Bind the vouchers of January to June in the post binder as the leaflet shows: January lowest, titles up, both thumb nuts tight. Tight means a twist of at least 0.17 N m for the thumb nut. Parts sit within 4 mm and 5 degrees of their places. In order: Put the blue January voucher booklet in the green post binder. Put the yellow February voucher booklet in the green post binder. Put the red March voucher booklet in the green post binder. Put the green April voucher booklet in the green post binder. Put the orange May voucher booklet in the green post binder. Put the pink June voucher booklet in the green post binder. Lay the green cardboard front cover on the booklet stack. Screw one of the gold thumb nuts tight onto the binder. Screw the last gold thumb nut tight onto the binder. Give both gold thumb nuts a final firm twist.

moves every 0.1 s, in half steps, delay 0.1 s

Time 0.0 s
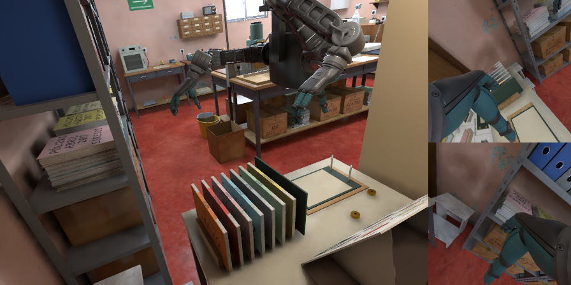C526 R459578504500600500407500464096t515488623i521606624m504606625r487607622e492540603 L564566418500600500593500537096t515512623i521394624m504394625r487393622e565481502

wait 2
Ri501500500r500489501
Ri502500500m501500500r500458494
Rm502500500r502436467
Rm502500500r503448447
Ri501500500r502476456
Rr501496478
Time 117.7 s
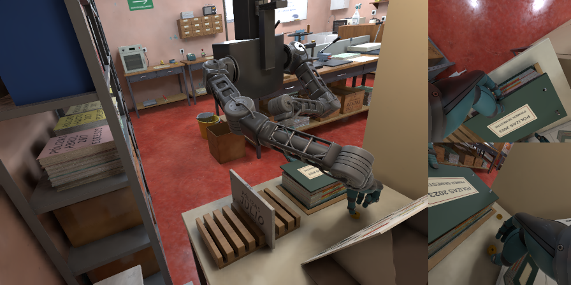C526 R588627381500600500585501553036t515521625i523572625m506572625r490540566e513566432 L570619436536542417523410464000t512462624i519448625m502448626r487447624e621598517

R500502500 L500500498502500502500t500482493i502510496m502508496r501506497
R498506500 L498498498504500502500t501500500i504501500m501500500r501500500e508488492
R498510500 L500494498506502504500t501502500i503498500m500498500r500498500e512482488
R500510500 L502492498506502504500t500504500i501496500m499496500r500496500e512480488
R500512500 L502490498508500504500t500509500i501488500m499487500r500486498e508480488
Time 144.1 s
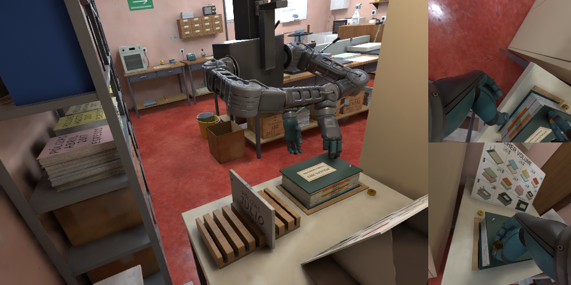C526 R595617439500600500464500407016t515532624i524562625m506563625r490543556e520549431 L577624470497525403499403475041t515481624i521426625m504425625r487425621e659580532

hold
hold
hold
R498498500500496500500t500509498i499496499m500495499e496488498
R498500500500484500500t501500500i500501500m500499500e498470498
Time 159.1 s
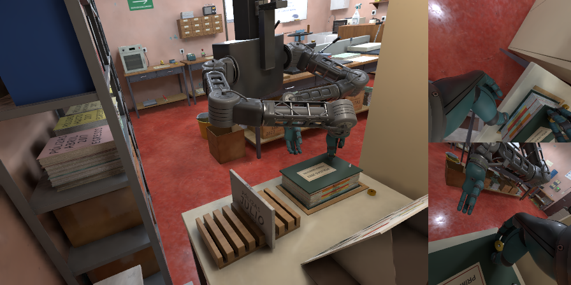C526 R594617439500600501517499599032t515523624i524570626m506571625r490540566e505557429 L577624470497525403499403475041t515481624i521426625m504425625r487425621e659580532

R502500500498422502500
R502500498498468502500
hold
hold
R500500500t500503501i500495500m500495500
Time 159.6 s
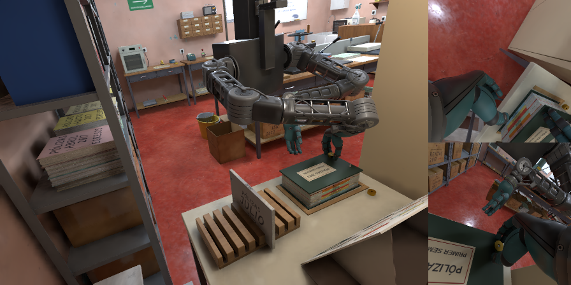C526 R595617439500600501493499600032t515523624i524571626m506571625r490540566e515557431 L577624470497525403499403475041t515481624i521426625m504425625r487425621e659580532

R502500502498502500500t500511501i500488500m500488500
R500500500498504500500t500511500
R498502500500508500500t500506499i499496499m500497499
R498502498500512500500t501511496i498495497m499496497r500500498
R500502498500524500500t502518493i498492496m499493495r500500497
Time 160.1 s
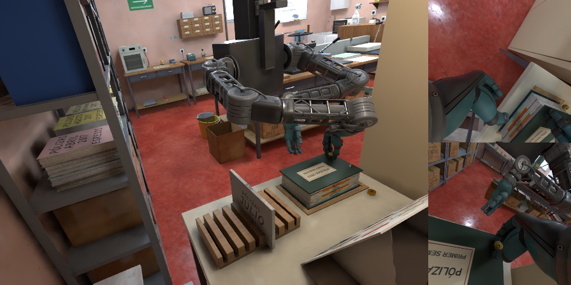C526 R595617439500600500498500600018t514530624i524563625m506563625r490540565e514557430 L577624470497525403499403475041t515481624i521426625m504425625r487425621e660580532

R500502500500560500500t503518494m499491496e444496488
R498500500500596500500t503518494i499489497m500491497r500500497
R498500500500614500500r500500497
R498500502500614498500e404468492
R498500502500600498500r500500497e430436494
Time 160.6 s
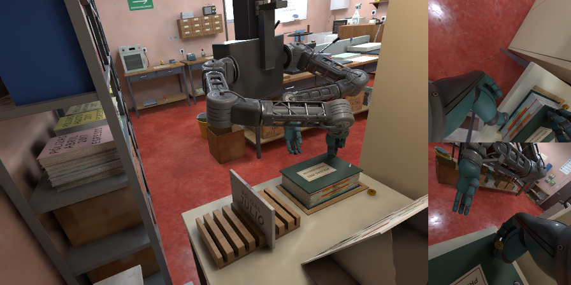C526 R595617439499600500570501571015t514532624i525562625m506562625r490540561e493554428 L577624470497525403499403475041t515481624i521426625m504425625r487425621e660580532

R498500502500582498500e460418496
R498500502500572500500t504518494r500501497e488402502
R498502502500564500500e506394506
R498502500500556500500
R498502500500550500500t505518494m500491496r500501499e518434510
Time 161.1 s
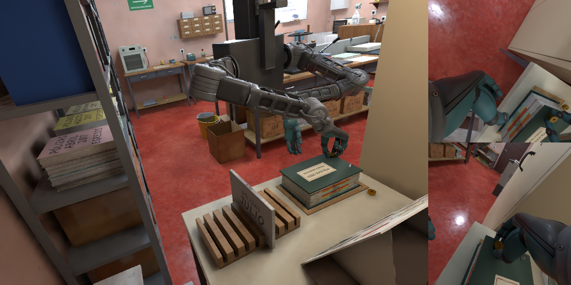C526 R595617439500600500599500515015t514532624i525562625m506562625r490541557e490531428 L577624470497525403499403475041t515481624i521426625m504425625r487425621e660580532

R496502502498548500500
R498502502500548502500
R498502502500556502500r499501499
R498502502500570500500
R498500502498580500500
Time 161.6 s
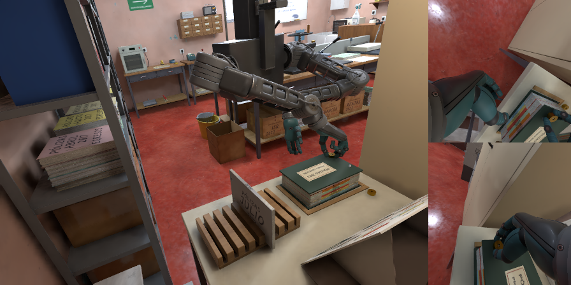C526 R594617439500600501591500459015t514532624i525562625m506563625r489543556e491530428 L577624470497525403499403475041t515481624i521426625m504425625r487425621e660580532

R498500502498592500500e544526496
R500502502500606500500
R500502502500618500500e598520506
R500500502500622502500
R500502502498622502500e610532520
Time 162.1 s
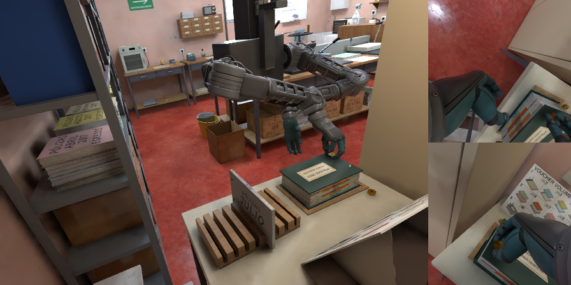C526 R595617439501600501527500404015t515532624i525562625m506562625r489543556e509536429 L577624470497525403499403475041t515481624i521426625m504425625r487425621e659580532

R500502500500622502500
R500500502500596504500e574534522
R500500502500550504500
hold
hold
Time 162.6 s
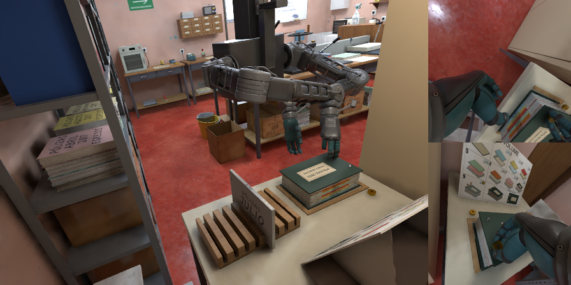C526 R595617439500600500463500407015t515532624i525562625m506562625r489543556e524542432 L577624470497525403499403475041t515481624i521426625m504425625r487425621e659579532

hold
R498500500500496500500t502510497i498494498m500495498
R498500500500486500500t500501500i500499500m500499500
R498500498500446500500t500498500i500502500m500502500
R498500498500404502500t499496500i500504500m500504500e430464480
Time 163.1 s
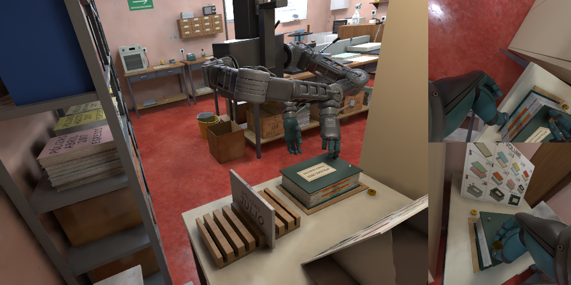C526 R595617439500600500479500402018t516530624i525563625m506563625r489543556e520541431 L577624470497525403499403475041t515481624i521426625m504425625r487425621e660579532

R498498500500382502500t499493500i500508500m500508500r500499502
R498498500500378500500t498493500i499507500m500508500r500499505e398468484
R498498500502378500500t499494500i499504500m500504500r501497506
R498498500502380500500t500498500r501498506e404476496
R500498500500396500500r501499505
